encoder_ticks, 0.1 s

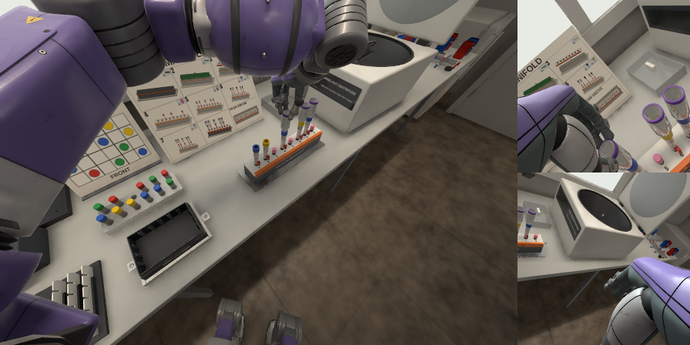R joints 49 77 33 131 89 -108 35, 358 -352 1114, 0 0 -100, 100 0 0, 96, tips 15 -12 123, 21 106 124, 4 106 125, -13 107 122. L joints 129 13 -96 88 65 -101 112, 579 24 966, -1 0 -100, -76 -65 1, 19, tips 15 -30 124, 24 -64 125, 6 -63 125, -10 -43 56. Torso joints 375. Base. Head 12 54. Camera 174 15 1244, 57 12 -81, 21 -98 0
2600,2922,2425,3539,3065,814,2448,96,15,-12,123,21,106,124,4,106,125,-13,107,122,3512,2197,954,3045,2785,896,3320,19,15,-30,124,24,-64,125,6,-63,125,-10,-43,56,375,0,0,2048,2183,2666

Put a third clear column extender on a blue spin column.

2600,2923,2425,3539,3066,814,2448,96,15,-12,123,21,106,124,4,106,125,-13,107,122,3504,2196,950,3044,2779,900,3323,4,15,-40,122,23,-60,124,6,-58,124,-10,-43,56,375,0,0,2048,2185,2665
